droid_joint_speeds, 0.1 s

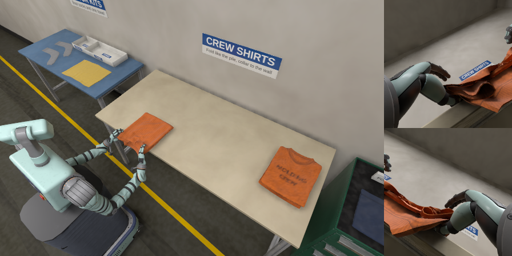R joints 11 1 -6 75 -33 54 8, 533 -106 31, 90 42 -10, 10 4 99, 48, tips 13 8 104, 17 65 105, 3 73 105. L joints 11 2 -6 76 -31 54 8, 532 121 31, 90 -41 -11, -10 4 -99, 49, tips 13 -11 104, 17 -72 105, 4 -74 105. Torso joints 230. Base. Camera 42 -932 1317, 50 40 -77, 59 -81 -3

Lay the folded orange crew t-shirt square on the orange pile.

[0.01, 0.00, 0.00, -0.05, 0.00, 0.05, -0.03, 0.50, 0.000, 0.017, 0.000, 0.000, 0.000, 0.000, 0.000, -0.015, 0.000, 0.01, 0.00, 0.00, -0.05, -0.01, 0.05, -0.03, 0.48, 0.000, -0.009, 0.000, 0.000, 0.016, 0.000, 0.000, 0.015, 0.000, 0.000, 0.000, 0.000, 0.00]
